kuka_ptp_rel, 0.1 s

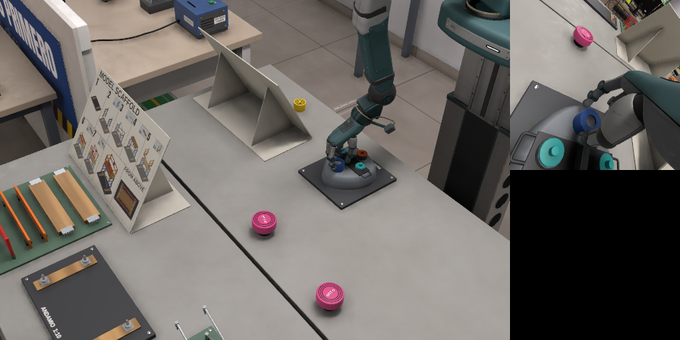R joints 17 78 118 -53 1, 437 -97 84, 0 1 -100, 95 -30 0, 22, tips 13 20 126, 31 70 125, 6 45 70. Torso joints 924. Base. Camera 1435 915 1269, -43 -62 -66, -82 57 0

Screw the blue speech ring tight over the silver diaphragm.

GRIP(6.6)
SET_thumb({thumb_x 5.8, thumb_y 5.9, thumb_z 0.2})
SET_index({index_x -3.7, index_y -6.2, index_z -1.0})
